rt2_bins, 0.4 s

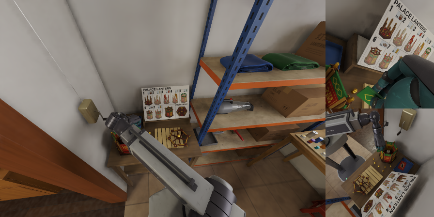R 504 325 263, 1 -8 -100, 88 -47 5, 0, tips 15 40 122, 23 56 121, 7 56 123, -8 29 69, -17 31 61. Base. Camera 35 166 880, 71 -5 -70, -7 -100 0

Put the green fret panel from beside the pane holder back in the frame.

0 98 176 128 125 129 186 254 128 128 128 128 128 128 128 128 128 128 128 128 128 128 128 128 128 128
